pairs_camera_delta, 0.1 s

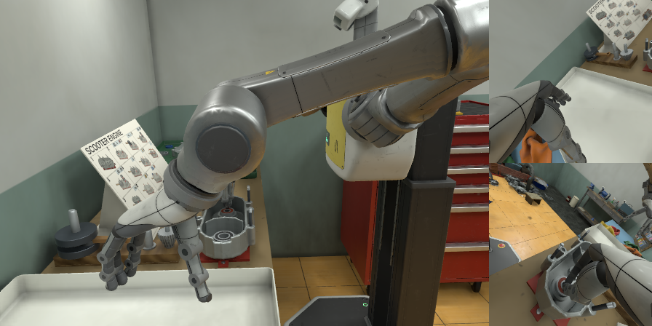R -52 117 975, 3 95 30, 33 27 -90, 0, tips 17 43 132, 18 56 133, 7 47 77, -11 44 69. L -105 153 447, 4 95 30, 94 7 -34, 104, tips 9 10 133, 25 -112 135, 6 -113 135, -11 -113 131. Base. Camera 1243, -4 -95 -30

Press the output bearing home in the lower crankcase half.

R: position x=+0 y=+2 z=+0 grip=+5 thumb thumb_x=-2 thumb_y=-7 thumb_z=+2 index index_x=-2 index_y=+9 index_z=+3 middle middle_x=+0 middle_y=+0 middle_z=+1 ring ring_x=+0 ring_y=+0 ring_z=+2 | L: position x=+0 y=+0 z=+0 | base forward=+0 left=+0 turn_left=+0.0
